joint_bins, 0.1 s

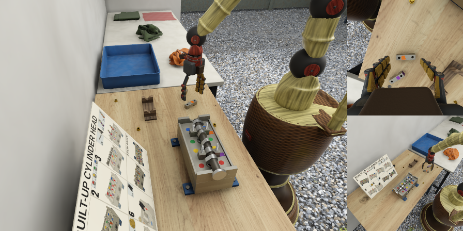R joints 20 3 31 108 1 37 -142, 463 -156 73, 0 1 -100, 86 51 0, 93. Torso joints 161. Base. Camera 722 709 659, -15 -76 -63, -98 18 1

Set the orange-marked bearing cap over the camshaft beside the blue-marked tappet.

128 129 129 128 128 126 128 174 128 128 128 128
